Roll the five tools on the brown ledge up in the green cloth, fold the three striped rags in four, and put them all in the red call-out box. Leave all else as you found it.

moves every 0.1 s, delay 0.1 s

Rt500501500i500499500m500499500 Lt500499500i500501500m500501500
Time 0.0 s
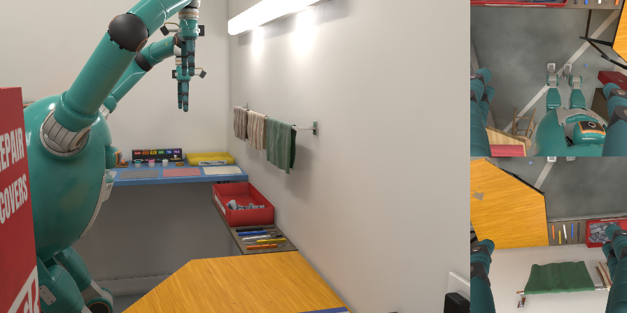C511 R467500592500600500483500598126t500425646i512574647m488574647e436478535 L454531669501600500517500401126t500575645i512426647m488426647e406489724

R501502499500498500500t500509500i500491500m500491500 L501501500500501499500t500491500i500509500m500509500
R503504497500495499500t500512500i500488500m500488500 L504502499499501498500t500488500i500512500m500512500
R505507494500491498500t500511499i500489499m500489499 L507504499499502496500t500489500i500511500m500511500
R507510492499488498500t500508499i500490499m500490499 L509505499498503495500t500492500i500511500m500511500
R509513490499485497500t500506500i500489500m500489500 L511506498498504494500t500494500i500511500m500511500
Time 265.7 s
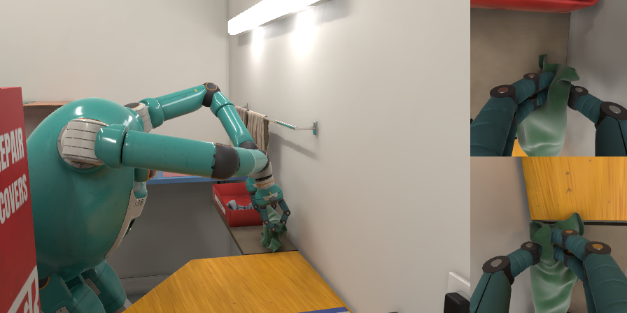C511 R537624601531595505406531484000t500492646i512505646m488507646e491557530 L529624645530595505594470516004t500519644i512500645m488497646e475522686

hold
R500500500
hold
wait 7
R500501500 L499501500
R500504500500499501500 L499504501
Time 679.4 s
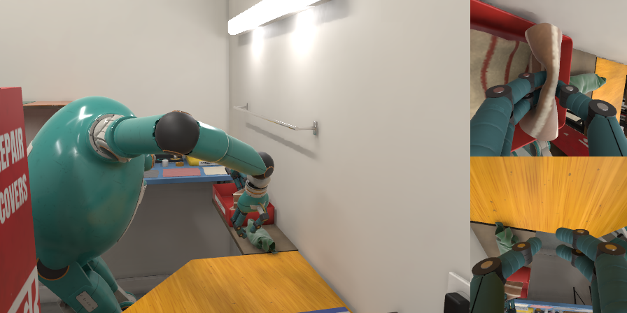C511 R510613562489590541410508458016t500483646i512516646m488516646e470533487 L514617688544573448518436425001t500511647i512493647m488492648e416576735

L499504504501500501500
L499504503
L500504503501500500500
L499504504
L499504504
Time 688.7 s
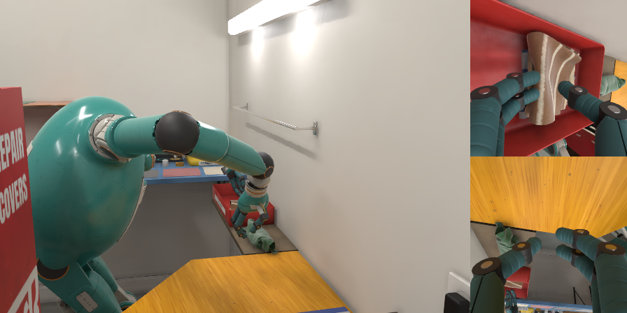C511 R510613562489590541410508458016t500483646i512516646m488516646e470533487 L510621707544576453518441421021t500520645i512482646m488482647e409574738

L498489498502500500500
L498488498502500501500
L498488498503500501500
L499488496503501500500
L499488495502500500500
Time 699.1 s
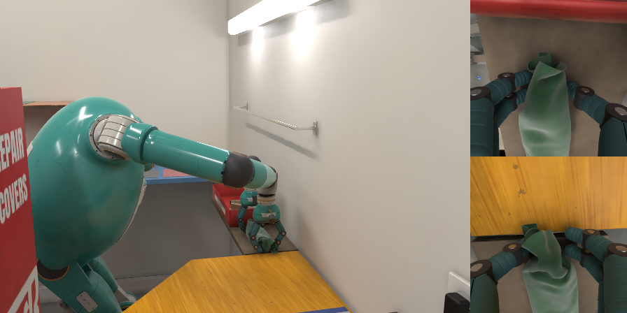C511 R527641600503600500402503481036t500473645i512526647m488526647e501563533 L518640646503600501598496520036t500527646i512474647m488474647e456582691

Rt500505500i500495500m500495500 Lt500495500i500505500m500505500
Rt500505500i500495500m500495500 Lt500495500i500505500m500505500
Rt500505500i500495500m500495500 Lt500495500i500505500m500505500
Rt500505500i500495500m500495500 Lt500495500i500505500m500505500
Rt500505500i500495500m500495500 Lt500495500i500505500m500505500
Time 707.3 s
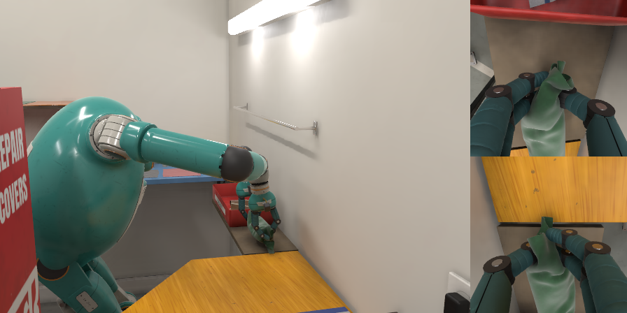C511 R527630600517599503404517480000t500492646i512505647m488505647e500558527 L518630646517598504596483520000t500508646i512494647m488494647e455580696

Lt500477487
Lm500518491
Li500519490
hold
hold
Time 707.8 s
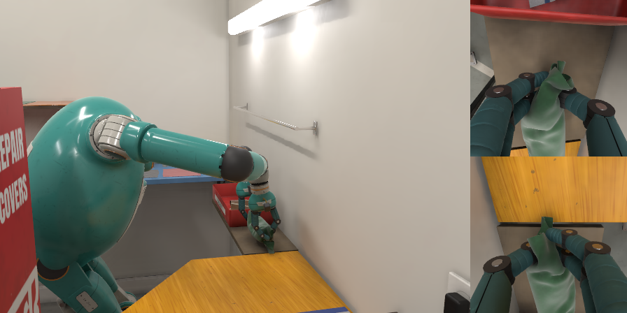C511 R527630600517599503404517480000t500492646i512505646m488505647e500558527 L518630646517598504596483520000t500508646i512494647m488494646e455580696

hold
hold
hold
hold
Lt500480489i500516492m500515493
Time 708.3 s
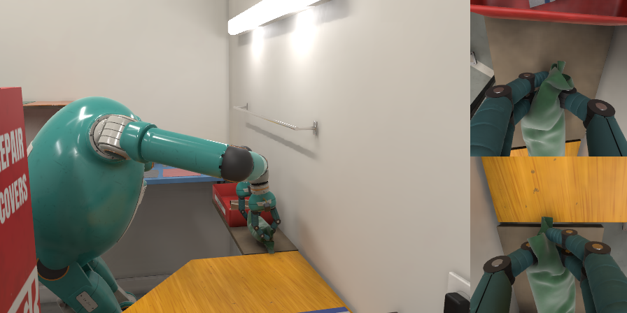C511 R527630600517599503404517480000t500492646i512505646m488505647e500558527 L518630646517598504596483520000t500508646i512494647m488494646e455580696

hold
hold
hold
hold
hold
hold
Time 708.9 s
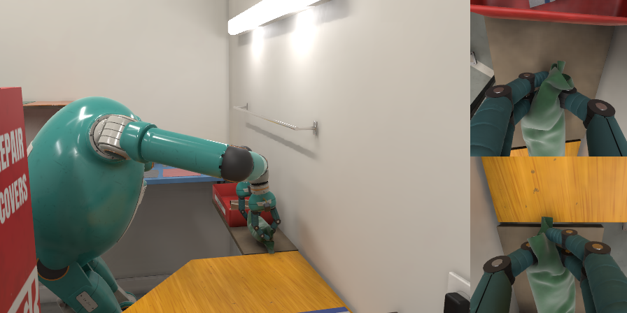C511 R527630600517599503404517480000t500492646i512505646m488505647e500558527 L518630646517598504596483520000t500508646i512494647m488494647e455580696

hold
hold
Lt500479488m500516492
Li500517491
hold
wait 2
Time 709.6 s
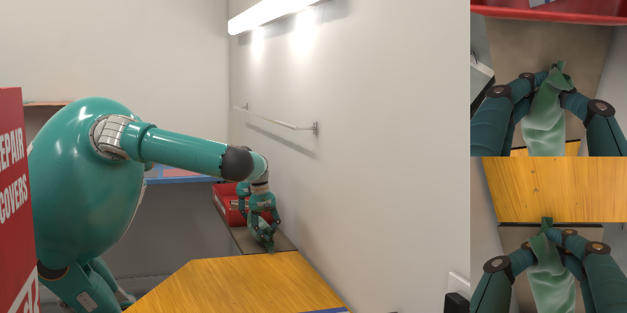C511 R527630600517599503404517480000t500492646i512505646m488505647e500558527 L518630646517598504596483520000t500508645i512494647m488494646e455580696

Ri500482491 Lt500478488
Li500518491m500517491
hold
hold
R500498500501500499500 L500497500500500499500t500478487
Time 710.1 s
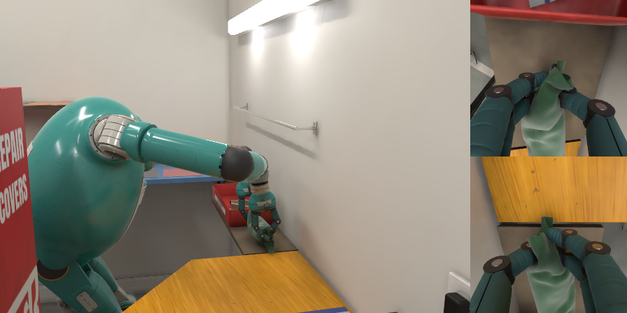C511 R527630600517599503404517480000t500492646i512505646m488505647e500558527 L518630646517598504596483520000t500508646i512494647m488494646e455580696

R500495500501500498500 L500494500500500498500t500477487
R499491500501500496500e500492497 L500491500501499496500i500519490m500518491
R499489500501500495500 L500489500501499495500t500479488i500517491m500516492
R500487500501500495500 L499487500501500495500t500480489i500516492m500515493
R500487500501500495500 L500487501501500495500
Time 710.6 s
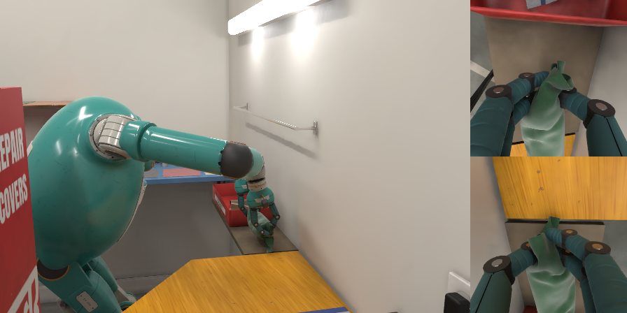C511 R527627600522597505405523480000t500492646i512505646m488505647e500555526 L518627646522597505595477521000t500508645i512494647m488494646e454579697

R500486500501500494500 L500486501501500494500t500483491i500514493m500513494
R500486500501500494500 L500486500501500494500i500514494
R500485500501500494500 L500485499501500494500
R500485500501500494500 L500485500501500495500
R500486500502500494500 L500486500501501495500i500514493
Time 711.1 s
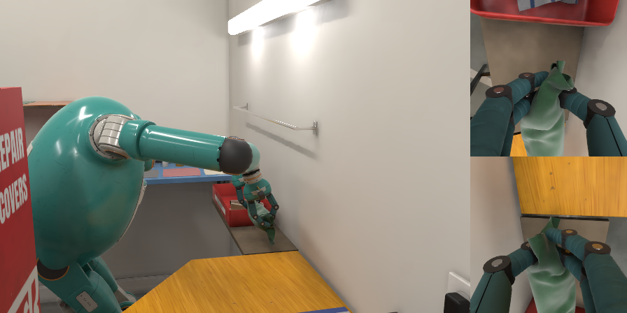C511 R527618600534594507408534480000t500492646i512505646m488505647e500552523 L518618646534594507592466520000t500508646i512494647m488494646e454577700

R499486500502500494500 L500486500501501494500
R499486500501501494500 L500486500501500494500
R499486500501501494500 L500486500501500494500
R499486499501500495500 L500486500501500494500
R500486499501500495500 L500486500502500494500
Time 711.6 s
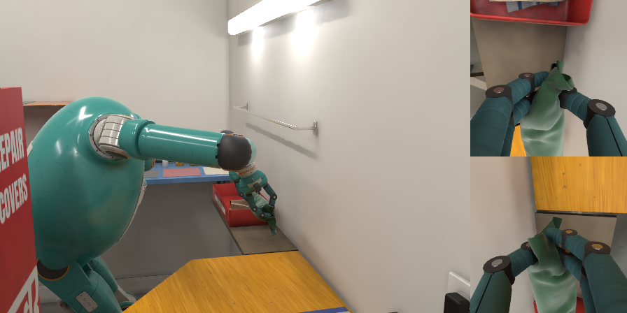C511 R527610600544589509412545482000t500492646i512505646m488505647e499549521 L518610646544590509588455518000t500508646i512494647m488494646e454575702

R500487500501501495500 L500487500502501495500
R499488500501501495500 L500489500501501495500
R499491500501500496500 L500491501500500496500
R500494500500500497500 L500494500500500498500
R500497500 L500497500
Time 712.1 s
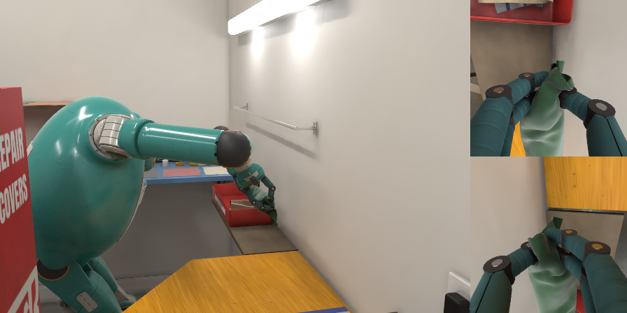C511 R527604600551585511416552484000t500492646i512504646m488505647e499547520 L518604647551585510583448517000t500508646i512494647m488494646e454573704

R500499500 L500499500
L500500500500500499500
hold
L500500500500500500500
hold
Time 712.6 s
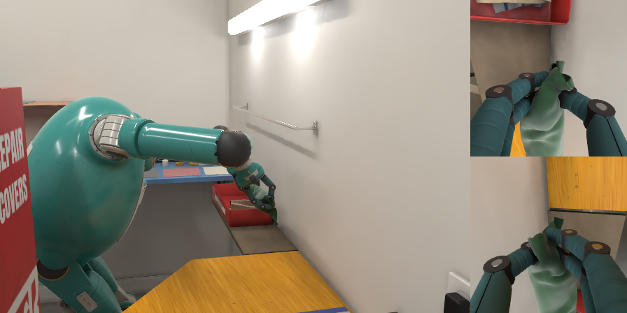C511 R527604600552585510417553484000t500492646i512504646m488505647e499547520 L518604646552585510583447517000t500508646i512494647m488494646e454573704

hold
hold
hold
hold
Lt500487494i500511496m500510496
Lt500488495i500509496m500508497
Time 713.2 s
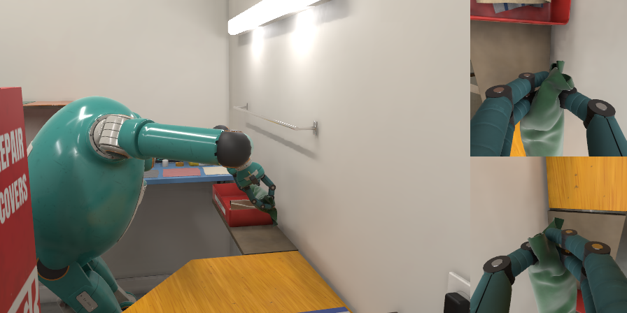C511 R527604600552585510417553484000t500492646i512504646m488505647e499547520 L518604646552585510583447517000t500508646i512494647m488494646e454573704

hold
hold
Lm500509496
hold
hold
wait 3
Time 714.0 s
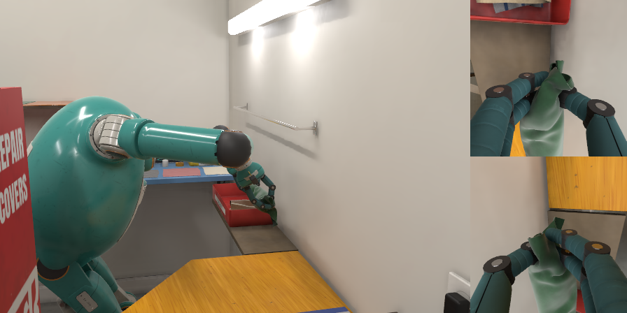C511 R527604600552585510417553484000t500492646i512504646m488505647e499547520 L518604646552585510583447517000t500508646i512494647m488493647e454573704

hold
hold
hold
hold
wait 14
B500502501
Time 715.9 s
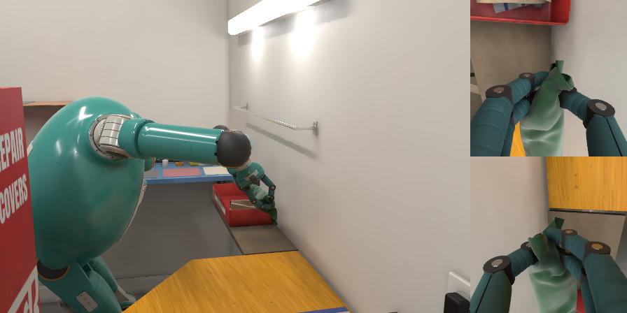C511 R527604600552585510417553484000t500492646i512504646m488505647e499547520 L518604646552585510583447517000t500508646i512494647m488493647e454573704

B501503501
B501505502
B502506503
B502507503
B502508503
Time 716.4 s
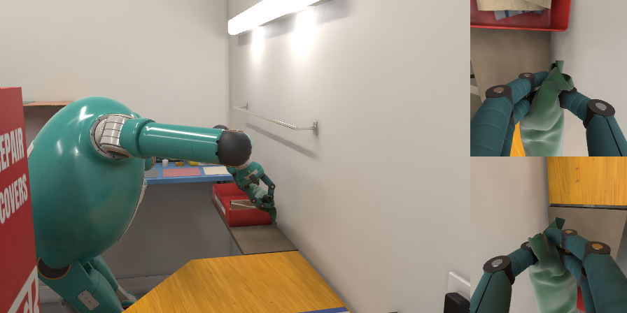C511 R527604603552585511417553483000t500492646i512504646m488505647e499547523 L518604650552585511583447517000t500508646i512494647m488493647e453573707

B502509504
B502509505
B502510505
B502510504
B502510504
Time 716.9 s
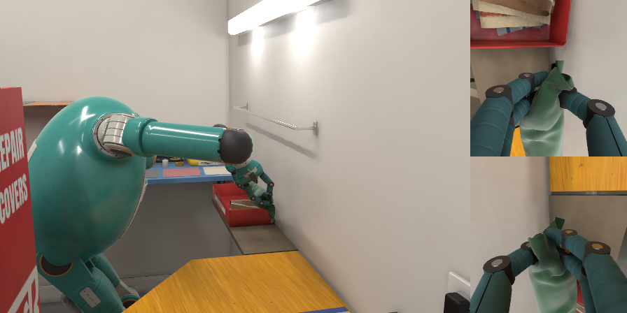C511 R527604611552585511417553482000t500492646i512504646m488505647e500547529 L517604657552585511583447519000t500508646i512494647m488493647e451573713

B502510505
B502509505
B502509504
B502508503
B502507503
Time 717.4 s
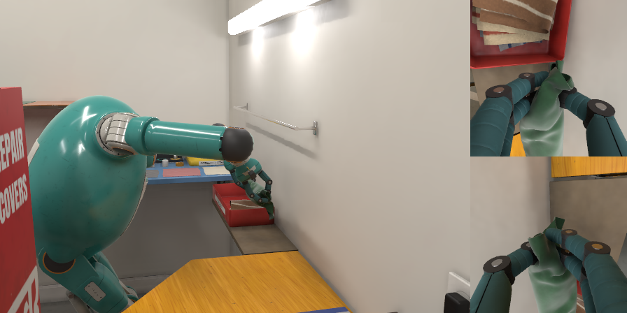C511 R526604618552585512418553480000t500492646i512504646m488505647e501547537 L515604664552585512582447520000t500508646i512494647m488493647e449573719

B502506503
B501505502
B501503501
B500502501
hold
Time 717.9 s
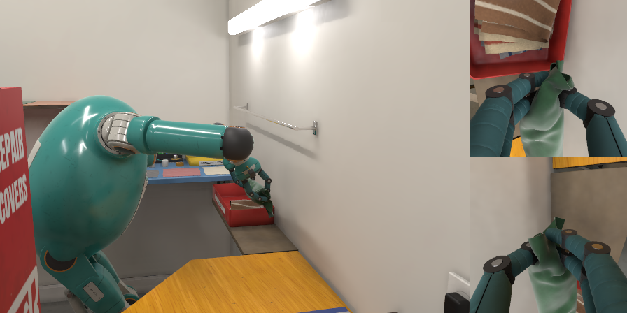C511 R526604622552585513418553480000t500492646i512504646m488505647e501547541 L515604668552585513582447521000t500508646i512494647m488493647e448573723

B500501501
B501502501
B501504501
B501505502
B502506503
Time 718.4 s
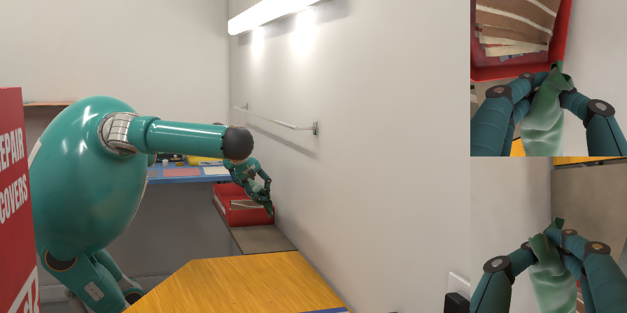C511 R526604623551585513418553479000t500492646i512504646m488505647e501547542 L514604669552585513582447521000t500508646i512494647m488493647e447573724

B502507504
B502509504
B502509504
B502510504
B502510504
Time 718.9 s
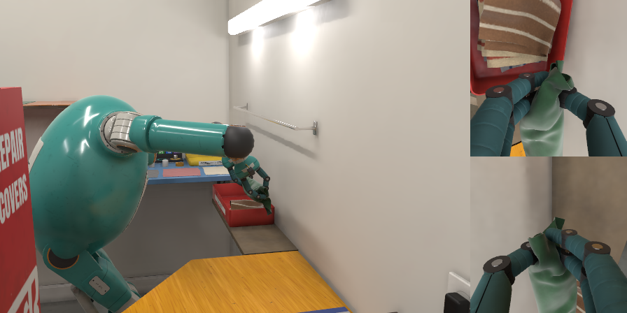C511 R525604630551585514418553478000t500492646i512504646m488505647e502547548 L513604676551585514582447522000t500508646i512494647m488493647e445573729

B502510504
B502510505
B502509505
B503509504
B502508503
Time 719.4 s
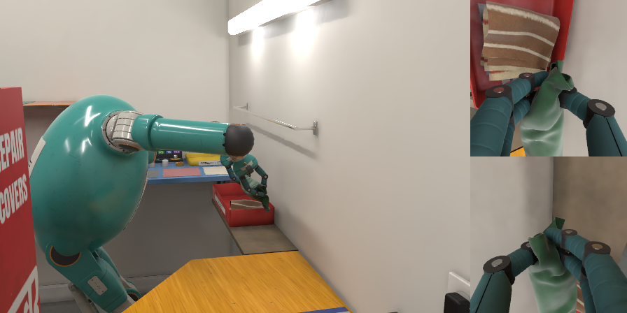C511 R524604638551585514418553477000t500492646i512504646m488505647e502547555 L511604684551585514581447524000t500508646i512494647m488493647e442573735

B502507503
B501506503
B501505503
B501504502
hold
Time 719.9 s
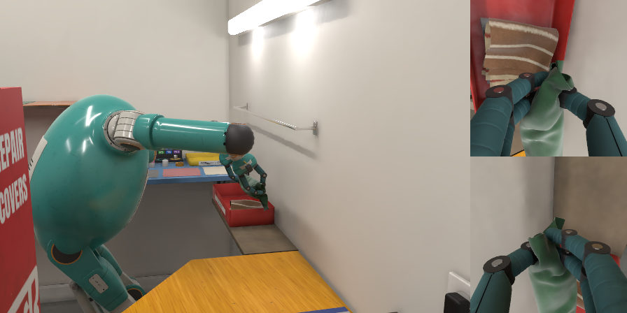C511 R523604643551585515419553476000t500492646i512504646m488505647e502547561 L510604689551585515581447524000t500508646i512494647m488493647e441573740

hold
B500501500
B500503501
B501504502
B502505503
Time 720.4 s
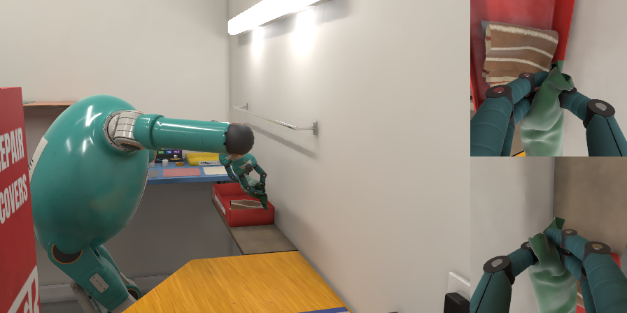C511 R523604644551585515419553476000t500492646i512504646m488505647e502547562 L510604689551585515581447524000t500508646i512494647m488493647e440573741

R500500500 B502506503
B502508503
B502509503
B502509504
B502509505
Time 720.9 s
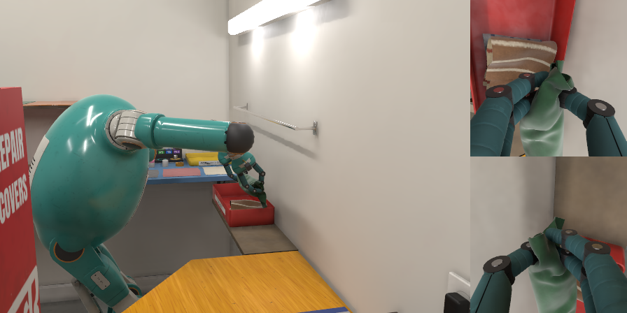C511 R522604650551585516419553475000t500492646i512504646m488505647e503547567 L508604696551585516581447526000t500508646i512494647m488493647e438573745

B502510505
B502510504
B502510504
B502509504
B502509504
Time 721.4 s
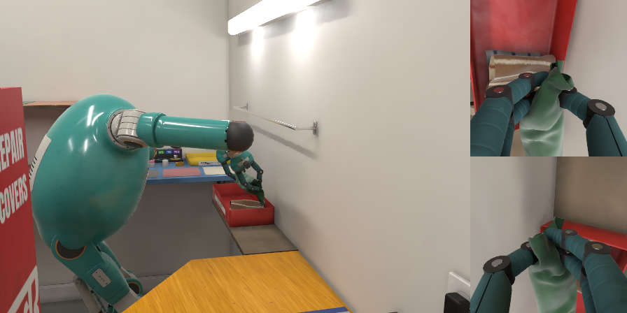C511 R521604658550585517420553473000t500492646i512504646m488505647e503547574 L506604703550585517580447527000t500508646i512494647m488493647e435573752

B502508504
B502507503
B501506503
B501505502
hold
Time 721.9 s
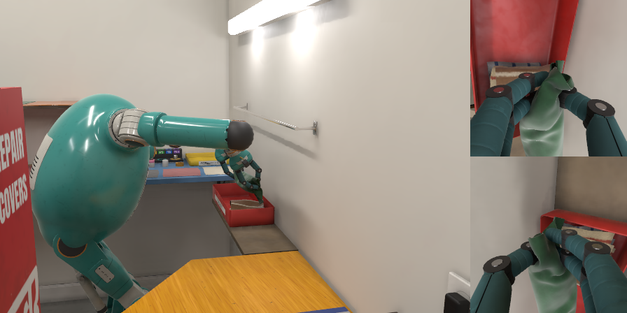C511 R520604664550585517420553472000t500492646i512504646m488505647e503547580 L505604709550585517580447528000t500508646i512494647m488493647e433573756

B501501501
R500500499501500500500
B500502501
B500504501
B501506502
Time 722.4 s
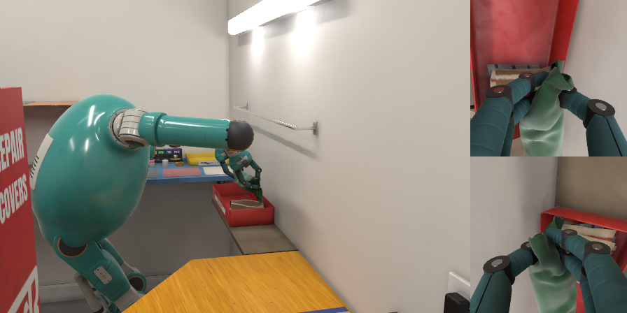C511 R520604665550585518420553473000t500492646i512504646m488505647e503547581 L504604710550585518580447528000t500508646i512494647m488493647e432573758

R500500501 B502508503
B502509504
B502509505
B502509505
B502509504
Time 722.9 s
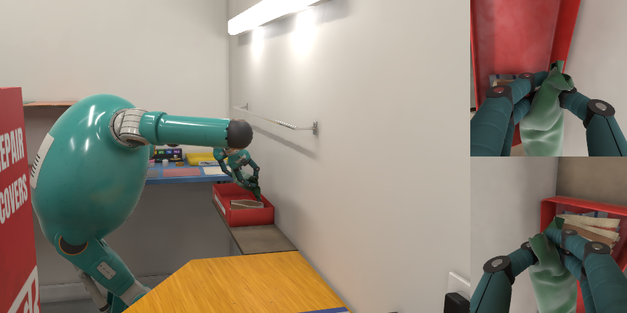C511 R518604671550585519420553471000t500492646i512504646m488505647e502547587 L502604716550585518579447529000t500508646i512494647m488493647e430573762

B502509504
B502508503
B502506503
B501504502
B501503501
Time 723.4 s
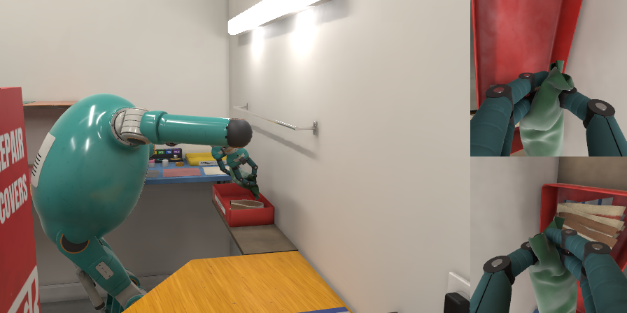C511 R517604677550585519421553470000t500492646i512504646m488505647e502547593 L500604722550585519579447530000t500508646i512494647m488493647e428573768

hold
hold
hold
R499500503 L500500503
R498500508500501500500 L500500508500501500500
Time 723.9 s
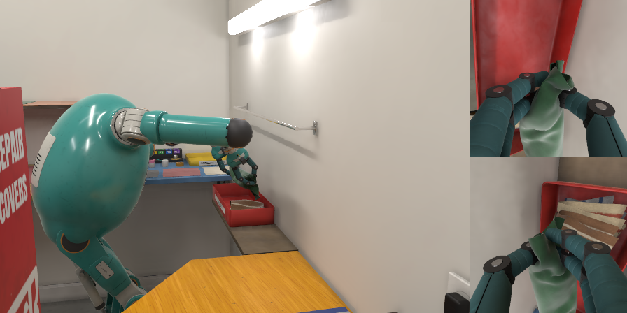C511 R517604678550585519421553470000t500492646i512504646m488505647e502547594 L500604722550585519579447530000t500508646i512494647m488493647e427573768

R498499513500502500500 L501500513500502500500
R498500517500503500500 L501500516500503500500
R497500519500503500500 L502500519500503500500
R496500520499503500500 L502500521500503500500
R496499521499503500500 L501499522500503500500
